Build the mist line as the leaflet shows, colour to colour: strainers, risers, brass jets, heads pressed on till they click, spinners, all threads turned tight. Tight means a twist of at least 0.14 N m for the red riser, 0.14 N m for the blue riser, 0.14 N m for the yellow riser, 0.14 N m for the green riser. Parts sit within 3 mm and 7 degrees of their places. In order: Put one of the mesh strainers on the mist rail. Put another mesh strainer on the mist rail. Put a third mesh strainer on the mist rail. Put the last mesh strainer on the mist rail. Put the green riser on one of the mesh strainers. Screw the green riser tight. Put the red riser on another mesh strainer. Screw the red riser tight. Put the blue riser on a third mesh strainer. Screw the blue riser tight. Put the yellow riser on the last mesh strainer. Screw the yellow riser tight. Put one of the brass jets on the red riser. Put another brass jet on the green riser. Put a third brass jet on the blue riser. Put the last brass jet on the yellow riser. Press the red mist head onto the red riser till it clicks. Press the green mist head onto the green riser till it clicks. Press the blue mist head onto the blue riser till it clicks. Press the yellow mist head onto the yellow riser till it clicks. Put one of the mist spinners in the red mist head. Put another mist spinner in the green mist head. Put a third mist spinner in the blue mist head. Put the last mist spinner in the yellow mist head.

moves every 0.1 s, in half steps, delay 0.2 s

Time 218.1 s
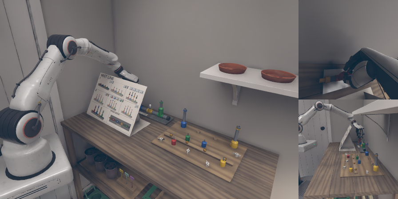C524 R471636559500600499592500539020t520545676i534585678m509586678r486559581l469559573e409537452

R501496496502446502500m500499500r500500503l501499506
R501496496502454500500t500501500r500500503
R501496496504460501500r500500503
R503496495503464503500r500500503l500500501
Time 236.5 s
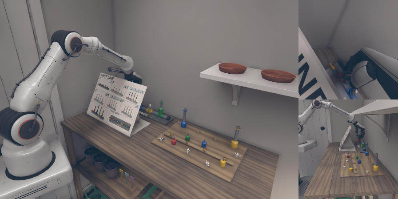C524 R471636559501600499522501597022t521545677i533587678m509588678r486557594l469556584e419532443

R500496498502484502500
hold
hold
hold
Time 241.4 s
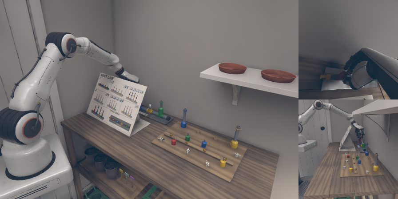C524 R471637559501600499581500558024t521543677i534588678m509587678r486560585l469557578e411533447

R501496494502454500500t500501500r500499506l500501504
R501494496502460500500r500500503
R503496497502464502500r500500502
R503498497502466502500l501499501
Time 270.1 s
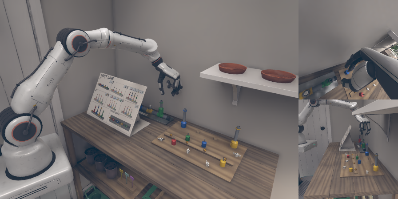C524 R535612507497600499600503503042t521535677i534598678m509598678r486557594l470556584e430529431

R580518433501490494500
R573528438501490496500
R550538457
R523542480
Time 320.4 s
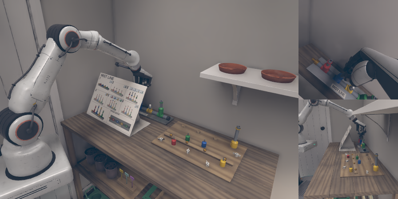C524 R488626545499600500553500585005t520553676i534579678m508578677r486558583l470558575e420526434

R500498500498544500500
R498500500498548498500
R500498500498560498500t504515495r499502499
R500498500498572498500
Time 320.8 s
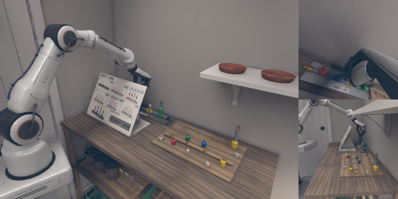C524 R488626545499600500579501561005t520553676i534579678m508578677r486560580l469559572e416526437

R500498500498578498500
R502498500498582498500
R502498500498578498500
R502498500498568500500
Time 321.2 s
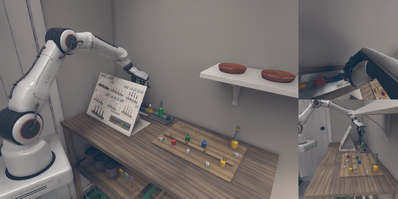C524 R488626545499600501598501519004t520553676i534579678m508578677r485561579l469559572e414531444

R502498500498544500500
R502498498
R502498498498502500500
hold
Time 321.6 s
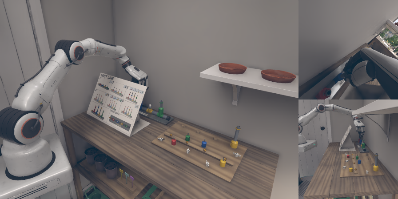C524 R488626546500600501595500470004t520553676i534579677m508578677r485561579l469559572e415544455

hold
R502498498500498500500t504513496m500495498
R503498497500492500500t502505498i499498499m500498499
R503498497500468500500t500499500i500501500m500501500
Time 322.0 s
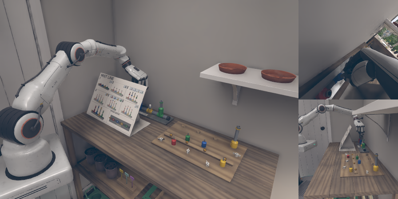C524 R488626546500600500596500470004t520553676i534579677m508578677r485561579l469559572e415545456

R503498497500440500500t500499500
R501496496502424500500t500499500i500502500m500503500
R499496496502420500500t499499500i500503500m500503500
R499496496502424500500t499497499i500505500m500506500r500500501l500500501
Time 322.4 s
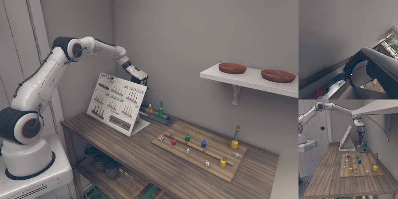C524 R488626546500600499600500502008t521550677i534580677m508579677r485561579l469559572e414534447

R499496496504428501500t500494500i500506501m500507501r500500504l500499502
R501496494504436501500t501496500r500496508l501497507
R501496494504446501500i500503500r500498505l501498504
R501496496504452501500m501501500r500496506l501498507
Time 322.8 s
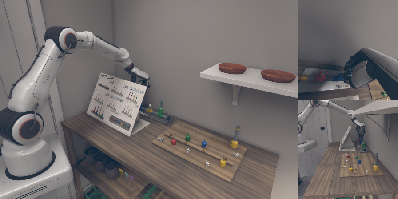C524 R488627546500600499583501555020t520545676i533586678m508586678r486561582l468559574e416526437

R503496497504458501500r500498505l501499506
R503496497502460500500l501499506
R501496496502460502500r500500503
R501498496502462502500r500501502
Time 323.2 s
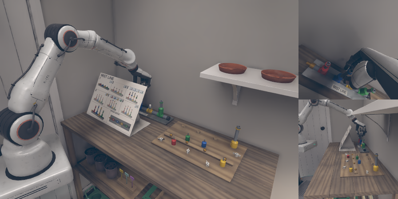C524 R488626545501600499559500581022t521545676i533588678m509588678r486556591l469556583e419526434

R501498496502460502500r500501502
R500498498502456502500
R500496498502452502500
R500496498502460502500
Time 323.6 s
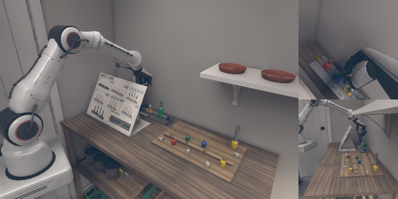C524 R488627545501600499536501593022t521545676i533588678m509588678r486557593l470555585e422527434

R500498498503478503500
R498498498
hold
hold
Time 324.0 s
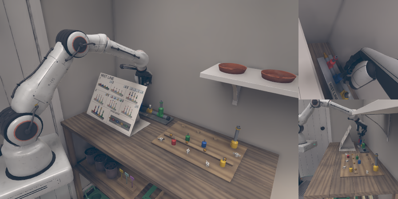C524 R489627545500600500509500600022t521545676i533588678m509588678r486557594l470555585e427531435

R498498498500502500500t500504500i500497500m500496500
R499498496500504500500i500496500m500495500
R499498496500504500500t500504500i500496500m500495500
R500498498500504500500t500504500i500496500m500495500
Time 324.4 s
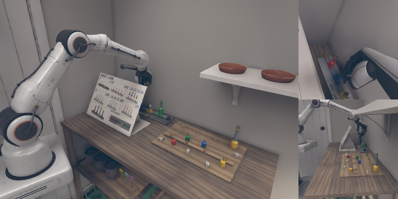C524 R488627545500600500510500600018t521547676i533586678m509586678r486557594l470555585e427531435

R500498498500504500500i500496500m500495500
R498498498500504500500t500504500i500496500m500495500
R498498498500506500500t500499500i500496500m500498500
R498498498500506500500i500495500m500500499
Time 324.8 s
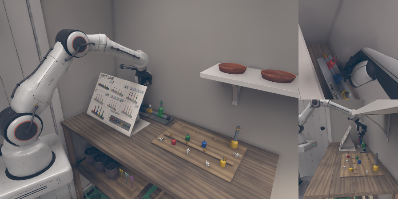C524 R489626545500600500513500599009t521550677i534581678m509580678r486557594l470555585e427530435

R498498498500504500500t501505499i500499500m500497499
R499498496500504500500t501511497i499497498m499494497r500500497l500501497
R499498496500504500500t501512497i499496498r500500496l501501496
R498498498500506500500m499494497r500500496
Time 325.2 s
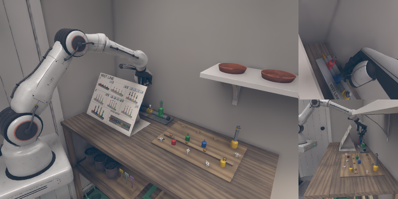C524 R488626545500600500516500599008t521550677i534579679m509579678r486557594l470555585e426530435

R498496498500522500500r500500496l501501496
R498498498500538500500m500494498r500500496
R498498498500542498500r500501496l501501497
R498498498500540498500t503512497i498495498m500493497r500501496l500501497
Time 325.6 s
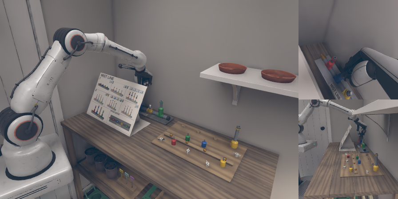C524 R488627545499600500529501596005t520552676i534579678m508578678r486557588l470557579e423528434

R498498498498538500500t503513496i498494498m500492497r500501496l500501497
R498498500498538500500t503514495m499492496r500501496l500501497
R498498500498538498500l500501497
R498498498500540498500t503514496r499502498
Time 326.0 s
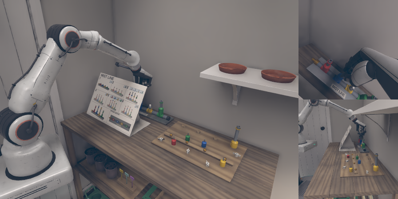C524 R488626545499600500556501583005t520552676i533579678m509578678r486558583l470558575e419526434

R498498498500544498500
R498498500498548500500
R500498500498560500500r500502499l500500499
R500498500498572498500
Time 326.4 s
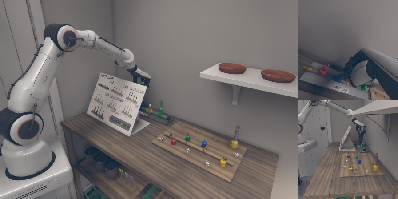C524 R488627545499600501579500561004t520553676i533579678m508578678r486560580l469559573e416526437

R500498500497578497500
R500498500497582497500
R502498500498578500500
R502498498498568500500
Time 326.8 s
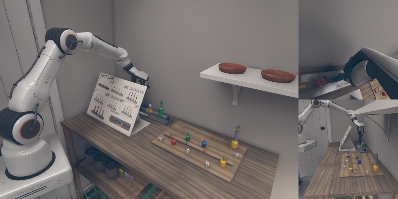C524 R488626546499600501598501519005t520552676i533579678m508578678r486561580l469559572e414531444

R500498498498544500500
R500498498498518500500
R500498498
hold
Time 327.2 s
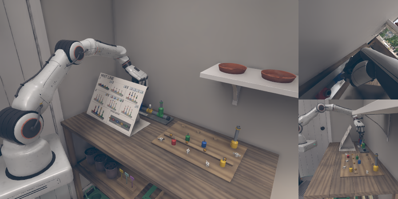C524 R488627546500600501596500470004t520552676i533578678m508577678r486561580l469559572e415544455

Rt503512496i499495498m500494497
R500498498500498500500t501505499i500498499m500497499
R500498498500494500500t500499500i500501500m500501500
R502498498500472500500t500499500m500501500
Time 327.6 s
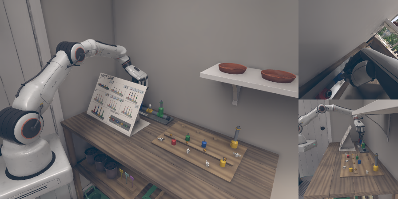C524 R488627546500600500595500470005t520552676i533578678m508577678r486561580l469559572e416545456

R501498496500444500500t500498500i500502500m500502500
R499496496502428500500t500498500i500503500m500503500
R499496496502420500500t500497500i500505500m500506500r500500501l500500501
R499496496502422498500t501495500i500507500m500509500r500500504l500499502
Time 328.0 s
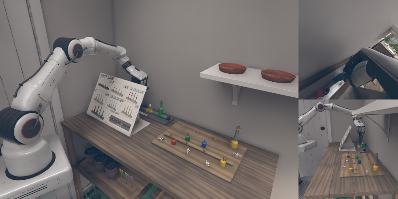C524 R488627546500600499600500499010t520549677i533580678m508579678r486561579l469559572e414535447

R499496496504428501500t501497500m501506500r500497508l501497507
R499496496504434501500r500498505l501498505
R501494494504444501500r500497507l501498507
R501494496504452501500r500498507l501499506
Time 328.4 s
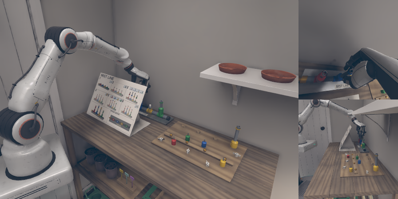C524 R488627546500600499588501548021t520545677i533587678m508588678r486560584l469557575e415528439

R501496496502456500500t501500500r500498505l501499505
R501498496502460500500r500500503
R501496496503460503500
R501496496502460502500
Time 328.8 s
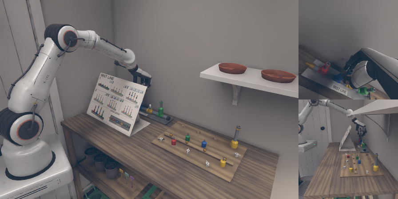C524 R488627545501600499560501580022t521545677i534588678m509588678r486557593l470555584e419526435

R501498496502460502500
R500498498502458502500
R500498498502454502500
R500496498502456502500
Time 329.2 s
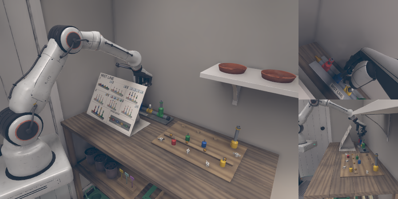C524 R488627545501600499533501594022t521545677i534588678m509588678r486557594l470555584e423528434

R498498498502474502500
hold
R498496498
hold
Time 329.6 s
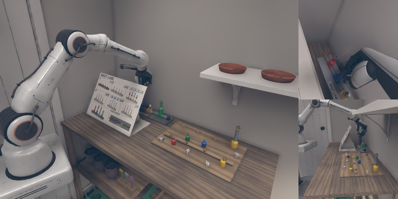C524 R488627545500600499509501600022t521545677i534588678m509588678r486557594l470555584e427531436

Rt500504500i500498500m500497500
R498498498502502500500t500506500i500496500m500496500
R498498498500504500500m500496500
R499498496500504500500t500505500i500496500m500495500
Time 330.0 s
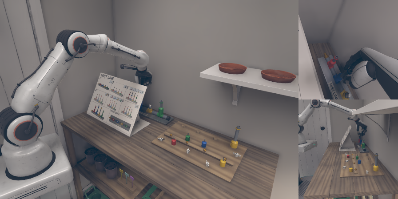C524 R488626545500600499509501600018t522547677i534587678m509586678r486557594l470555584e427531435

R500498498500504500500t500505500i500496500m500496500
R500498498500506500500t500500499i500496500m500495500
Rt500499499i500496500m500495500
R498498498500504500500t500502499i500501500m499500500
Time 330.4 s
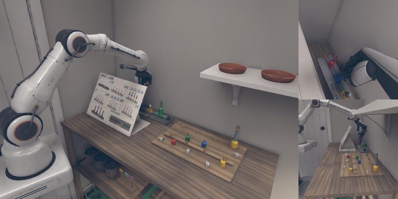C524 R489627545500600499512501599009t522551677i534581678m509581678r486557594l470555584e427530435

R499498496500504500500t500509498i499499499m500499498r500500499l500500499
R499498496500504500500t501515496i499496498m500497497r500500496l501501497
R498496498500504500500t501517495i499493498m500493497r500500496l501501496
R500496498500506500500t501515496r500500496l501501496
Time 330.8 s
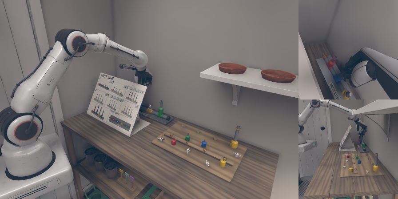C524 R488627545499600499515501599008t521551676i533581678m509580678r486557594l470555584e426530435

R500496500502510500500r500500496l501501496
R498496500502524498500r500500496
R498498498500538498500t502515495r500501496l500501497
R500498500500542500500r500501496l500501497
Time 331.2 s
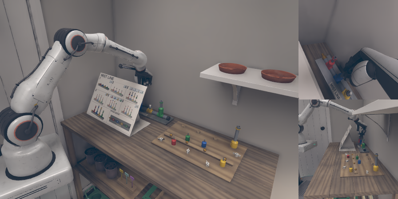C524 R488627545499600500520501598005t521553677i534579678m509579678r486557588l470557579e425529435

R500498500500540500500
R500498498498538498500t503515495r499501496l500501497
R498498500498536498500
R500498500500538498500
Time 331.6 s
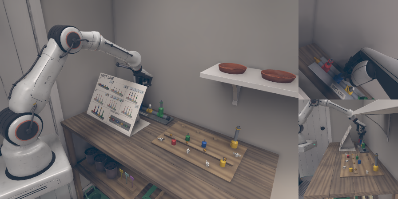C524 R488627545499600500551501586005t520553676i534579678m509579678r486558583l470558575e420526434

R500498500500540498500t504515495r500502499l500501499
R498498500498544498500
R500498500498550500500
R500498500498562500500r499502499
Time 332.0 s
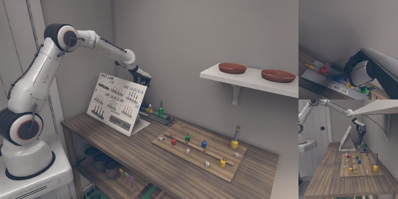C524 R488627545499600501574500568005t520553676i534579677m509579678r486559580l469559572e416526436

R500498500498572498500
R500498500498578498500
R502498500498582498500
R502498500497578497500
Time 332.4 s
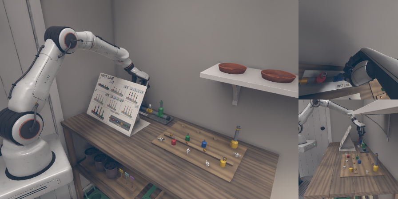C524 R488627545499600501595501532005t520553676i534579677m509579677r485561579l469560572e414529441

R502498500496566499500
R502498498498542500500
R500498498
hold
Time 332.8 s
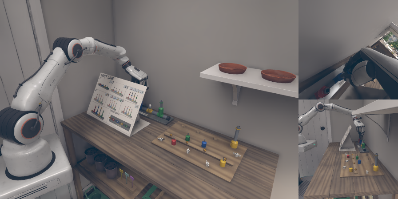C524 R488627546500600501596500473005t520552676i534578677m509579677r485561579l469560572e415544455

hold
R502498498500498500500t503509498i499497499m500496498
R502498498500492500500t500501500i500499500m500499500
R503498497500466500500t500499500i500501500m500501500
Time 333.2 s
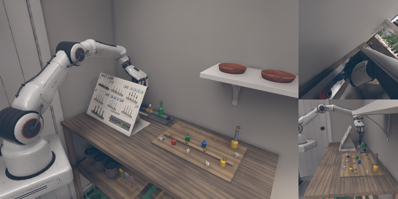C524 R488627546500600500595500470005t520553676i534579677m509579678r485561579l469560572e415545456

R503498497500440500500t500499500i500502500m500502500
R501496496502426500500t500499499i500503500m500503500
R499498496502420500500t500499499i500503500m500503500
R499496494502422500500t500495499i500506500m500508500r500499502l500499502
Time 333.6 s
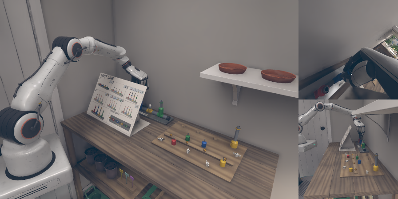C524 R488627546500600499600500495009t520549677i534580678m509580678r485561579l469560572e415537450

R499496494504428501500t500494500i500506500m500507500r500497509l501497507
R501496494504436501500t501497500m500504500r500498506l501498505
R501496494504446501500r501496506l501498506
R501496496502452500500r501497505l500500504
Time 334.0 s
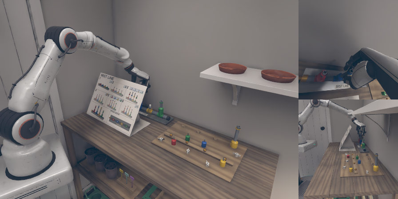C524 R488627546500600499587501550021t520545676i534586677m509588678r486559583l469558575e415527439

R501496496502458500500l500500502
R503496497504460501500r500500503l501500502
R503496497504460501500r499501502l501500502
R501498496502462502500
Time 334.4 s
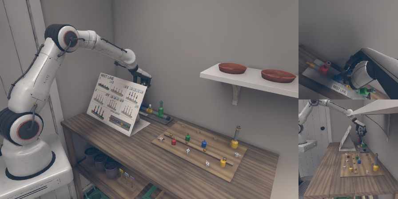C524 R488627545500600499559501581022t521545676i534588678m509588678r487556591l469557581e419526434

R501500496502460502500r500501502l500499502
R501498496502456502500
R501496496502454502500
R500496498502458502500
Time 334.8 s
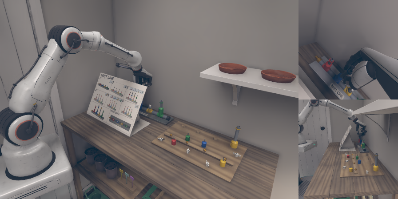C524 R488627545500600499536500593022t521545676i534588678m509588678r486556593l470556584e422527434

R500498498502476502500
hold
hold
hold
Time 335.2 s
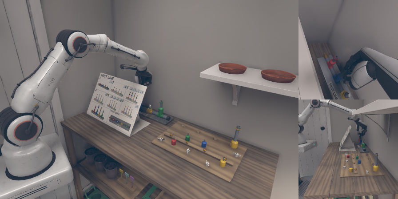C524 R489627545500600500509500600022t521545676i534588678m509588678r486557594l469556584e427531436

R498498498500502500500t500503500i500497500m500496500
R498500498500504500500
R498498498500506500500i500496500m500496500
Rt500503500i500496500m500496500
